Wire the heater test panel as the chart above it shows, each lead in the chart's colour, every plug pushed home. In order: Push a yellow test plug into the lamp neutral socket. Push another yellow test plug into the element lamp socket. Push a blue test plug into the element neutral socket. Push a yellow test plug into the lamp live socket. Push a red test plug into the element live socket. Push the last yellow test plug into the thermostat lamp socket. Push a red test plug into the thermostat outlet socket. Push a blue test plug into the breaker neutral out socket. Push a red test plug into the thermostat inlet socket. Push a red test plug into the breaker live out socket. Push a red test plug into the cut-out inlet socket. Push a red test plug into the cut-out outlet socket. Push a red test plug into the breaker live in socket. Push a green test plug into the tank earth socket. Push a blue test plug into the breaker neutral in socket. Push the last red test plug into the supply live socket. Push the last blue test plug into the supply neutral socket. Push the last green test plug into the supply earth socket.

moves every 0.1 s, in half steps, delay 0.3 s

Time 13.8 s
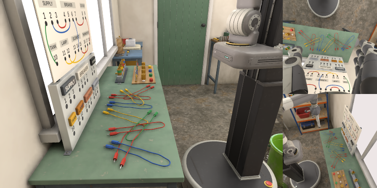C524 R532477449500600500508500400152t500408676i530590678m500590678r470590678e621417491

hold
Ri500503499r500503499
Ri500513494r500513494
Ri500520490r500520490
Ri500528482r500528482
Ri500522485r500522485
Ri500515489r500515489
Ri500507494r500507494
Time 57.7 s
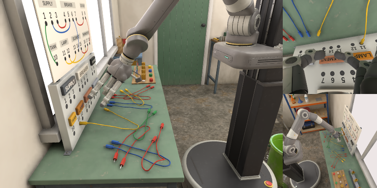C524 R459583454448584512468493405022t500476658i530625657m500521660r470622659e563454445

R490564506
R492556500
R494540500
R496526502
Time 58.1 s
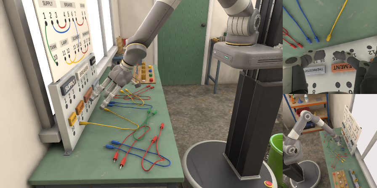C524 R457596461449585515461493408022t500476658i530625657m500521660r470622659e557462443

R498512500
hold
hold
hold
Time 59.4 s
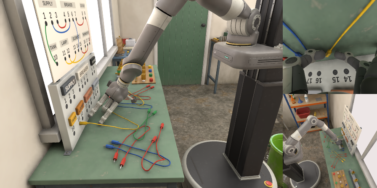C524 R451614462448585512467493406022t500476657i530625656m500521660r470622659e545476447

Rt500503501m500495500
R500506498t500503501m500495500r500503497
Rt500503501i500499501m500495500
Rt500503501m500495500
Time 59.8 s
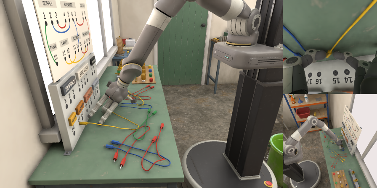C524 R451614463448585512467493406015t500479657i530626656m500517660r470621660e545476447

Rt500503501m500495500
Rt500502499i500498502m500495497
Ri500496504r500502498
Rt500503498i500494505m500495497r500501499
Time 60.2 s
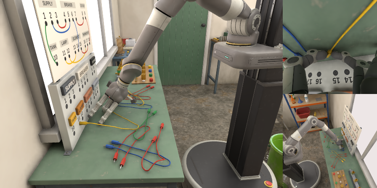C524 R451614463448585512467493406009t500481658i530625656m500513661r470621660e545476447

Rt500504499i500496504r500500499
Rm500495498r500501499
Ri500494505m500494498r500501499
R500504500502500500500t500505498i500495504m500493497r500502498
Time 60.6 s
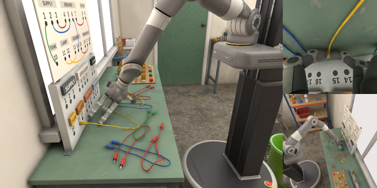C524 R451614462448585511467492406007t500481657i530624658m500511659r470619662e545476448

R500500500i500495504m500492496r500502498
R500492500t500507497i500493505m500491495r500502498
R502474500i500492506m500490495
R502454496502496500500t500508496i500492506m500489494r500503497
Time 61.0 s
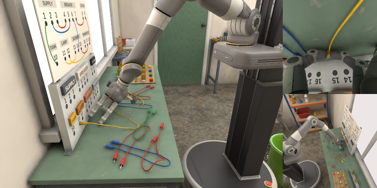C524 R451614462448585511467492406006t500481658i530623658m500511660r470615665e545476448

R505436482502490498500i500494504m500488494r500503497
R509424468502482498500t500509495i500494504m500487493r500502498
R512416452504474498500i500494504r500502498
R515420443504468498500m500486492
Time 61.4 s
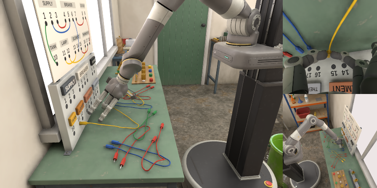C524 R451605460448585510471493405006t500482658i530614665m500511660r470612667e548468449

R511444442502468498500t500510495i500496503m500485492
R500478452502472498500t500510494m500484491
R487516467502482498500t500511494i500499501
R479544479500490498500m500483489
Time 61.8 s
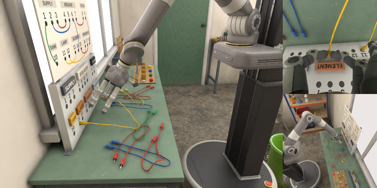C524 R454589449447585500493496400006t500482658i530608669m500511660r470609670e555455456

R472556493t500512493m500482489
R468554499i500498501r500505496
R470540501t500513492m500481488
R474526499m500480487
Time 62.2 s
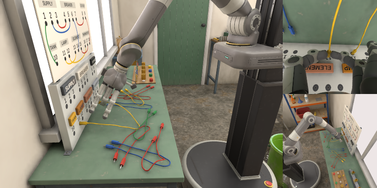C524 R450596443449586496502497400006t500482658i530607670m500511661r470609670e549462457

R482512501t500514492i500498501m500478486r500505496
R488504501t500513493i500495503m500480488r500503498
R494500500t500510495i500492504m500484491r500502499
Rt500513493m500481488r500501499
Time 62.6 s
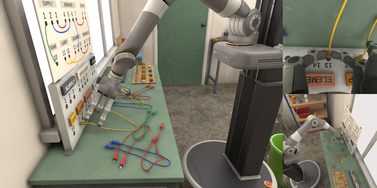C524 R444603444449586496502497400006t500482658i530605671m500511661r470608670e544469458

Ri500493503
Rt500511494i500495503m500484490r500499500
Ri500496502m500483490r500496502
R500500500500498500500r500494503
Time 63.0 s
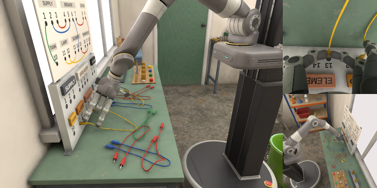C524 R443603444449586496502496400006t500482659i530598674m500511661r470608670e543469458

R496500500500494500500r500493504
R490500502500490500500
R488498503500490500500r500495503
R490498502500494500500
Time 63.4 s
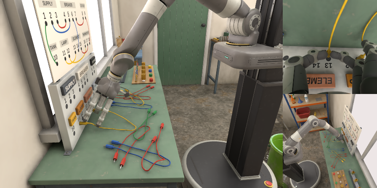C524 R443603443449586495504496400006t500482659i530595676m500511661r470603673e543469460

R490498500
R490500498
R490502500t500513492m500480488
R492500502t500515491m500478486r500500499
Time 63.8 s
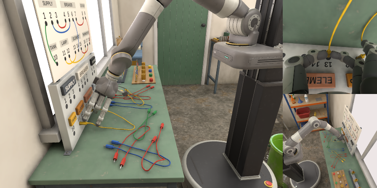C524 R441602444449586492509497400006t500482659i530595676m500511661r470598676e541470464

R490498500t500517490m500475483
R490498498t500517489r500499500
R488498497t500519488m500472480r500496502
R486496497t500521486m500470477
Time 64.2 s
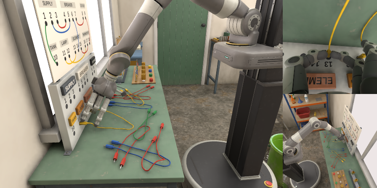C524 R439603444449586492509496400006t500482659i530595676m500511661r470598675e540471465

R484496497m500469476
R484496497t500522485r500497501
R482496497
hold
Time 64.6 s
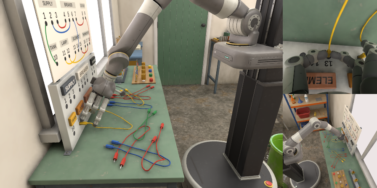C524 R438603444450586492509497401005t500482659i530594676m500511661r470597675e539472465

R484498499
hold
hold
R492498500500502500500t500521486i500501500m500469477r500499501
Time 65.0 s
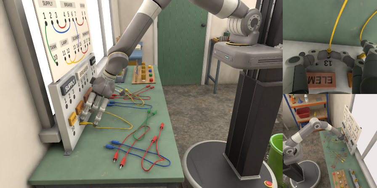C524 R438602443450586492511497401004t500483659i530594676m500510661r470596675e539472466

R500500500500500500500t500515490i500509495m500478485r500505497
Rt500504496i500520489m500495495r500519489
R502500500t500497499i500522487m500507499r500520488
R512504499500502502500t500496499i500522485m500508499r500517489
R526508497500502504500i500519485m500509500r500513490
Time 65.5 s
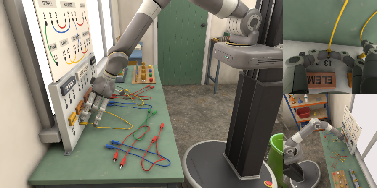C524 R438602444449586491512497401004t500483659i530598675m500510661r470598674e539472467

R526510497500502506500t500498500m500504501r500510492
R518512499500502506500i500504496
R510508500i500498501
hold
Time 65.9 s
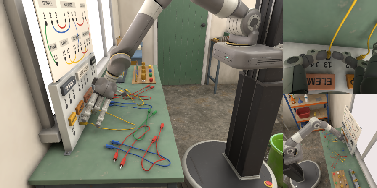C524 R441604443448585492511497401015t500480658i530625657m500518660r470620660e541470462

hold
R500500500t500504500i500503497m500496500
Rt500505500m500495500
Rm500495500
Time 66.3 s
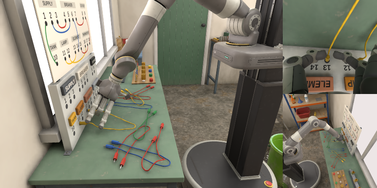C524 R443605443446584492510497401016t500480658i530621661m500518660r470625657e542470460

Rt500502499i500504496m500496498r500499501
Rt500507496i500501499m500489493r500495505
Rt500500499i500505496m500497498r500499501
Rt500504498i500502498m500492497r500497502
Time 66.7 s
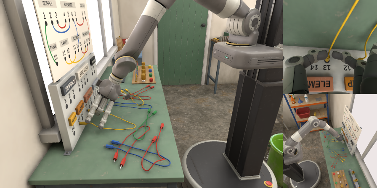C524 R443605443446584492510497401007t500484658i530620661m500514660r470625657e542470460

R494500500i500498502m500495499r500494505
R488498499i500493505r500492506
R484498501t500507497i500494505m500491496r500494505
R478496501t500510495i500495504m500485492r500496503
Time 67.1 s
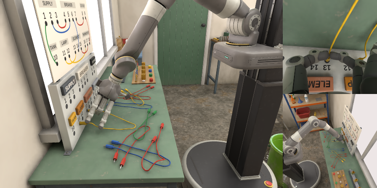C524 R443605443446584492510497401000t500486656i530619662m500508657r470620661e542471460

R474496501t500512494i500492505m500483490r500497502
R470496503t500513493i500495503m500480488r500496503
R464496502t500515491m500478486
R460496502t500514492m500478487
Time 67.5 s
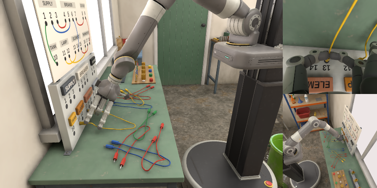C524 R442605442447584492510497401000t500487656i530613667m500507657r470613667e541472461

Rt500512494i500506496m500481490
R466496500500500502500t500510496i500508495m500484493r500497502
Rt500508497i500509494m500487495r500498501
Rt500505498i500509494m500491497r500500499
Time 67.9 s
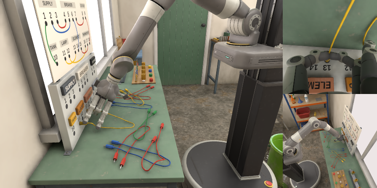C524 R441605443447584491510496401000t500488655i530603674m500507656r470613667e540473462

R466496500t500503499i500507495m500494499r500502498
Rt500501501i500507494m500498502r500504497
R468496501t500500501m500499502r500503498
R470496501t500497502i500505496m500504503r500503498
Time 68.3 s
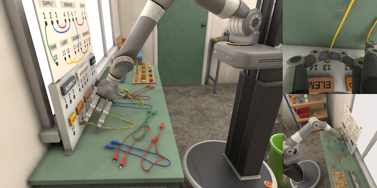C524 R441605443446584491510496401000t500487655i530610669m500507656r470613667e540472463

R474496499t500492502i500506495m500510504r500507494
R482496499t500490503i500514489m500513505r500505496
R494492500t500490502m500515506r500505496
R506486498i500510492m500516508r500505496
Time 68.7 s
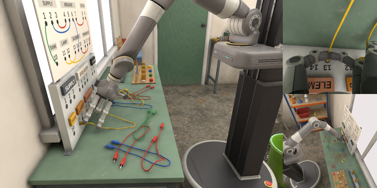C524 R441605443446584491510496401000t500486655i530612668m500508655r470615665e540472462

R524486503t500497501m500508503r500505496
R532470509i500503497m500501500r500505496
R531454513m500498499
R529442519t500501500
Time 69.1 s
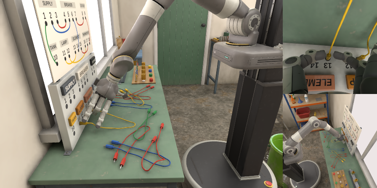C524 R441604443446583491510496401023t500476657i530622659m500523661r470621661e542469461

R529436529500502498500
R530440545500506498500
R531450563498510498500
R534466582498516498500
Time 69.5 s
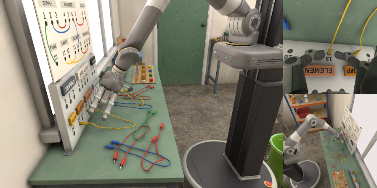C524 R448593447445583492510496401023t500476658i530624657m500522660r470624657e549457465

R538478596498520498500
R540490600498520498500
R534502598498520498500
R525518577498518498500
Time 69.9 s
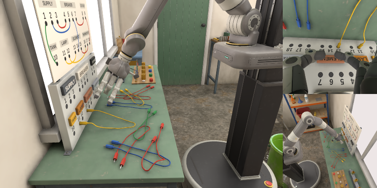C524 R456583462446584496501495400022t500476658i530625657m500522660r470625657e556447472

R514536555498512498500
R501554532500506500500
R493564514500504500500
R490562504
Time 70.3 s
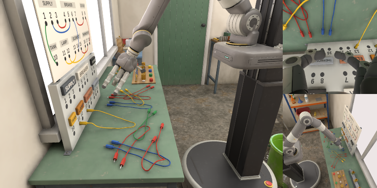C524 R463585481446584501487493401022t500476658i530625657m500522660r470625657e555446478

R492550500
R494536500
R496522498
R500510498
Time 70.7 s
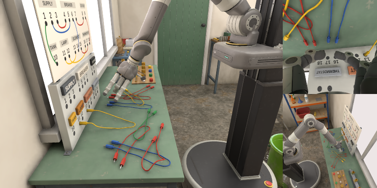C524 R462598484447585502484493401022t500476658i530625657m500522660r470625657e547455476

R500502500
hold
hold
R492518502
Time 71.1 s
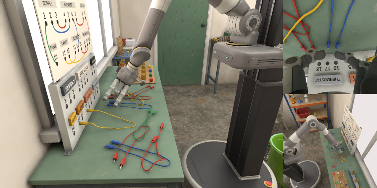C524 R461602484446584502484493401022t500476658i530625657m500522660r470625657e546457475

R482536503500498500500
R478546503
R482546503
R488536501
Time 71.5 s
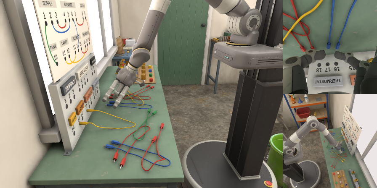C524 R459606484447585502485493401022t500476658i530625657m500522660r470625657e543461476

R492524502
R496512500
Rt500503501m500496501
hold
